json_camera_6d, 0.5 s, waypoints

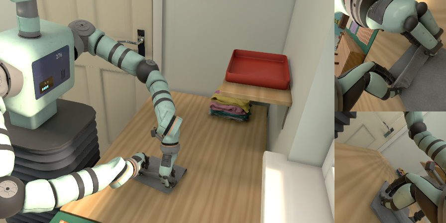R -89 207 999, 19 62 76, 37 -77 53, 16, tips 13 25 105, 18 54 105, 3 54 105. L 14 232 962, 30 66 69, 35 -75 56, 16, tips 13 -25 104, 18 -54 105, 4 -54 105. Base. Camera 723, 2 -85 -52
{"right": {"position": [-0.089, 0.207, 0.999], "rotation": [-0.910, -0.179, 0.375, 0.367, -0.768, 0.525], "gripper": 0.016, "thumb": [0.013, 0.025, 0.105], "index": [0.018, 0.054, 0.105], "middle": [0.003, 0.054, 0.105]}, "left": {"position": [0.014, 0.232, 0.962], "rotation": [-0.888, -0.072, 0.454, 0.349, -0.748, 0.564], "gripper": 0.016, "thumb": [0.013, -0.025, 0.104], "index": [0.018, -0.054, 0.105], "middle": [0.004, -0.054, 0.105]}, "base": [0.000, 0.000, 0.000]}

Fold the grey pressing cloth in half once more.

{"right": {"position": [-0.098, 0.206, 0.980], "rotation": [-0.902, -0.186, 0.390, 0.404, -0.684, 0.607], "gripper": 0.024, "thumb": [0.013, 0.021, 0.105], "index": [0.018, 0.058, 0.105], "middle": [0.003, 0.058, 0.105]}, "left": {"position": [0.007, 0.231, 0.942], "rotation": [-0.900, -0.055, 0.432, 0.362, -0.646, 0.672], "gripper": 0.024, "thumb": [0.012, -0.020, 0.104], "index": [0.018, -0.058, 0.105], "middle": [0.004, -0.058, 0.105]}, "base": [0.000, 0.000, 0.000]}
